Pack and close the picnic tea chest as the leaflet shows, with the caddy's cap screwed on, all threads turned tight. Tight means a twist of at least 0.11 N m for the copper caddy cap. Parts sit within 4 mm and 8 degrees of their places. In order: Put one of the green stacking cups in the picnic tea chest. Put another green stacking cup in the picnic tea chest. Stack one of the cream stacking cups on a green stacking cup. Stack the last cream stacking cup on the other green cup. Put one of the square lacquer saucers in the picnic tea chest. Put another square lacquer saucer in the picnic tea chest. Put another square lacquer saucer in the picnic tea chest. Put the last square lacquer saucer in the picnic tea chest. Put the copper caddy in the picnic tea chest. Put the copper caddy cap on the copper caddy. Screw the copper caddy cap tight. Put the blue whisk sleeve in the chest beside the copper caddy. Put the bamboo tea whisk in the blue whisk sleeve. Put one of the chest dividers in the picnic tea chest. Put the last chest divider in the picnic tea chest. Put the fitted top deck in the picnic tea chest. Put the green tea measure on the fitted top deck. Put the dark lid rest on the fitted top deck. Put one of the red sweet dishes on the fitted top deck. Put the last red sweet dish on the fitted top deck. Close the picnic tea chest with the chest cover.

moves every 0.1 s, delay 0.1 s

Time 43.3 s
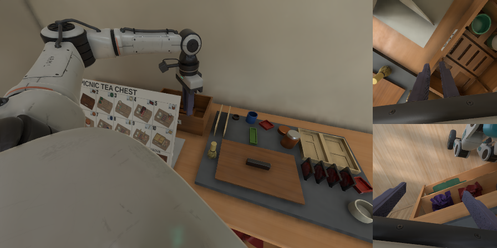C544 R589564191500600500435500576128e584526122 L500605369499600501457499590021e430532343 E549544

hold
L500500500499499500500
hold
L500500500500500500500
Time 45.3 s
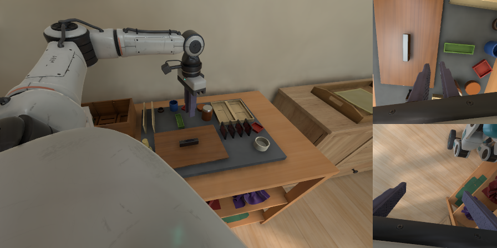C544 R589564190500600500435500576128e587527125 L501605368499600500456500590021e427532341 E549544

B500500423
B500500426
B500500430
B500500434
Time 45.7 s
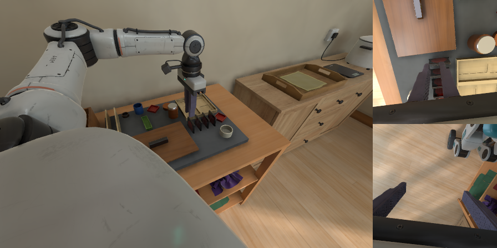C544 R589564190500600500435500576128e587527124 L501605368499600500456500590021e428532342 E549544

B500500440
L499500500 B500500447
B500500455
B500500462
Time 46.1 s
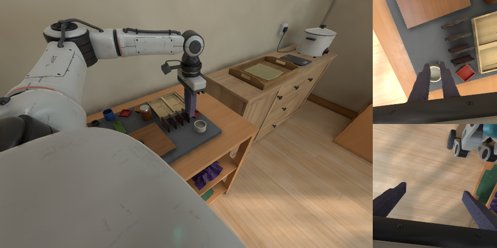C544 R589564190500600500435500576128e586527123 L501605368499600500456500590021e429532342 E549544

R500500501 B500500471
L499500500 B500500480
B500500489
L499500501
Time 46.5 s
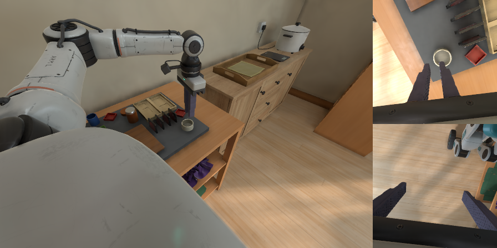C544 R589564191500600500435500576128e584527122 L501605368499600500456500590021e430532343 E549544

hold
hold
hold
hold
L500510500
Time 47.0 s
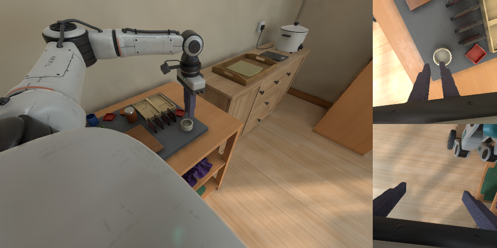C544 R589564191500600500435500576128e584526122 L501605368500600500456500590021e431532343 E549544

L500520499
L500528499
L500532499500501499500
L500532500
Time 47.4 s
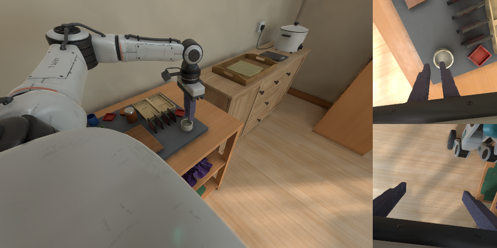C544 R589564191500600500435500576128e584526122 L501612368500600500456500590021e431534343 E549544

L500529500
L500523500
L500516500
L500508500
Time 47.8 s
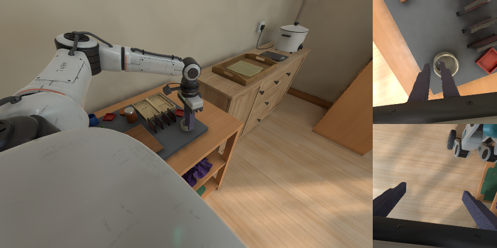C544 R589564191500600500435500576128e584526122 L501625368500600500457500590021e432538344 E549544

hold
hold
L500500500500500500479
hold
hold
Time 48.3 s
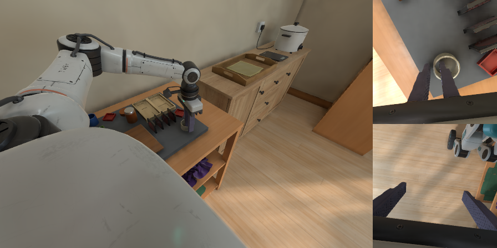C544 R589564191500600500435500576128e584526122 L501627368500600500457500590021e433538344 E549544

hold
hold
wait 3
L500490500
L500478500e498492499
